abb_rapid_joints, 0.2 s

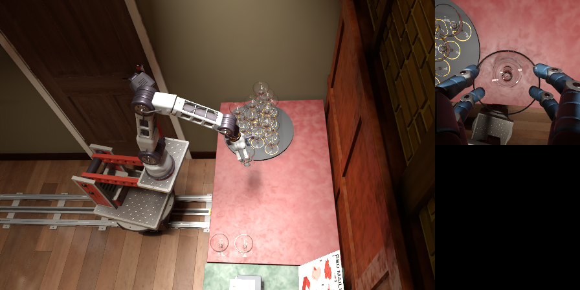R joints -6 7 110 4 48 75, 817 65 291, 25 7 -97, 32 -95 1, 75, tips 19 -47 147, 18 44 147, -18 40 147, -18 -44 147. Torso joints 312. Base. Camera 1168 -876 1852, -27 50 -82, 95 28 -13
MoveAbsJ [-6.0,7.3,109.7,3.7,48.5,75.3], vmax, fine, tool0;
g_MoveTo 74.8;
Set_thumb [19.1,-46.7,146.7];
Set_index [18.4,44.1,146.6];
Set_middle [-18.4,40.5,146.8];
Set_ring [-18.4,-43.7,146.9];
Set_torso [312.2];
Set_base [0.0,0.0,0.0];

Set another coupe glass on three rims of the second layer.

MoveAbsJ [-10.7,6.8,106.6,6.0,52.6,69.1], vmax, fine, tool0;
g_MoveTo 59.8;
Set_thumb [18.7,-36.8,146.0];
Set_index [18.4,26.0,144.8];
Set_middle [-18.4,26.9,144.9];
Set_ring [-18.4,-25.1,144.8];
Set_base [0.0,-0.1,0.0];
